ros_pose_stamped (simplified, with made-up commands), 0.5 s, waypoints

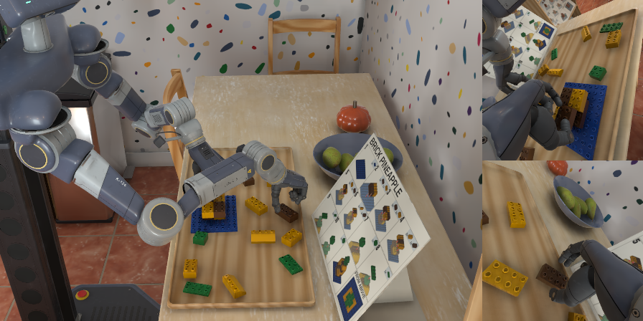R 629 -12 790, 0 0 -100, 78 63 0, 51, tips 15 13 125, 23 79 125, 6 80 125, -10 40 66, -22 39 60. L 412 16 814, 0 0 -100, -72 69 0, 16, tips 17 -25 107, 18 -67 108, 6 -45 62, -10 -42 56, -22 -42 51. Base. Camera 512 -1270 1734, 0 84 -54, 100 -1 -2
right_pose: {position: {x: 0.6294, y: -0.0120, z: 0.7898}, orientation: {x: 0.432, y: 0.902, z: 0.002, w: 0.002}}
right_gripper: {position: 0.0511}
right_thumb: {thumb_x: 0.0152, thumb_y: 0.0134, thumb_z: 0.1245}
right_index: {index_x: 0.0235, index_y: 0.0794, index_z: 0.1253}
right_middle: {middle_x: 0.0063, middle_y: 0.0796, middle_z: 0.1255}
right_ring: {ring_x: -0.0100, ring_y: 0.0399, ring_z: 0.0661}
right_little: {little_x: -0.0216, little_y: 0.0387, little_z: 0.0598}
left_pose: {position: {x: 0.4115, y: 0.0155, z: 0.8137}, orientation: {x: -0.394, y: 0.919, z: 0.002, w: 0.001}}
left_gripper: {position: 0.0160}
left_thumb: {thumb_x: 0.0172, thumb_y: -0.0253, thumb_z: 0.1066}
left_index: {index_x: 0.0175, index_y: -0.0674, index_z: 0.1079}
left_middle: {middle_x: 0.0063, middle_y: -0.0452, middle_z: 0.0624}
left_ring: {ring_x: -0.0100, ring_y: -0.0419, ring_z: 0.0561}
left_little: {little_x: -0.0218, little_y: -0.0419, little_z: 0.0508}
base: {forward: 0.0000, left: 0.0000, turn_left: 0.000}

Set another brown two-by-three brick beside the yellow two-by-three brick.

right_pose: {position: {x: 0.6292, y: -0.0123, z: 0.7888}, orientation: {x: 0.432, y: 0.902, z: 0.002, w: 0.002}}
right_gripper: {position: 0.0513}
right_thumb: {thumb_x: 0.0153, thumb_y: 0.0135, thumb_z: 0.1245}
right_index: {index_x: 0.0235, index_y: 0.0802, index_z: 0.1252}
right_middle: {middle_x: 0.0073, middle_y: 0.0798, middle_z: 0.1254}
right_ring: {ring_x: -0.0100, ring_y: 0.0399, ring_z: 0.0662}
right_little: {little_x: -0.0206, little_y: 0.0388, little_z: 0.0598}
left_pose: {position: {x: 0.4095, y: 0.0175, z: 0.7977}, orientation: {x: -0.390, y: 0.920, z: -0.013, w: -0.005}}
left_gripper: {position: 0.0006}
left_thumb: {thumb_x: 0.0172, thumb_y: -0.0306, thumb_z: 0.1052}
left_index: {index_x: 0.0184, index_y: -0.0613, index_z: 0.1056}
left_middle: {middle_x: 0.0063, middle_y: -0.0444, middle_z: 0.0632}
left_ring: {ring_x: -0.0105, ring_y: -0.0414, ring_z: 0.0568}
left_little: {little_x: -0.0214, little_y: -0.0419, little_z: 0.0506}
base: {forward: 0.0000, left: 0.0004, turn_left: 0.000}
